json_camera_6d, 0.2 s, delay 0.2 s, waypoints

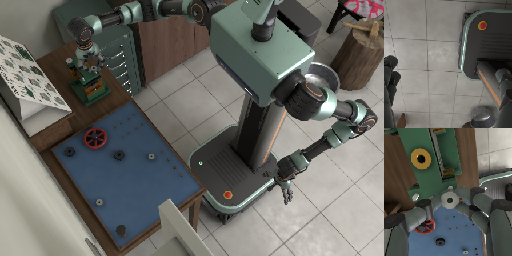R -410 -250 1746, 0 47 88, 88 -41 22, 17, tips 0 -17 145, 12 18 147, -12 17 147. L 366 258 1827, -2 46 89, -62 -70 35, 126, tips 0 75 145, 12 -74 147, -12 -74 147. Base. Camera 2446, 2 -46 -89
{"right": {"position": [-0.410, -0.250, 1.746], "rotation": [-0.466, -0.783, 0.413, 0.885, -0.410, 0.222], "gripper": 0.017, "thumb": [0.000, -0.017, 0.145], "index": [0.012, 0.018, 0.147], "middle": [-0.012, 0.017, 0.147]}, "left": {"position": [0.366, 0.258, 1.827], "rotation": [-0.787, 0.541, -0.297, -0.617, -0.705, 0.351], "gripper": 0.126, "thumb": [0.000, 0.075, 0.145], "index": [0.012, -0.074, 0.147], "middle": [-0.012, -0.074, 0.147]}, "base": [0.000, 0.000, 0.000]}

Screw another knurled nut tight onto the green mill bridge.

{"right": {"position": [-0.409, -0.248, 1.754], "rotation": [-0.466, -0.787, 0.405, 0.885, -0.420, 0.201], "gripper": 0.002, "thumb": [0.000, -0.012, 0.143], "index": [0.012, 0.013, 0.145], "middle": [-0.012, 0.013, 0.145]}, "left": {"position": [0.366, 0.258, 1.827], "rotation": [-0.787, 0.540, -0.298, -0.616, -0.705, 0.351], "gripper": 0.126, "thumb": [0.000, 0.075, 0.145], "index": [0.012, -0.074, 0.147], "middle": [-0.012, -0.074, 0.147]}, "base": [0.000, 0.000, -0.001]}
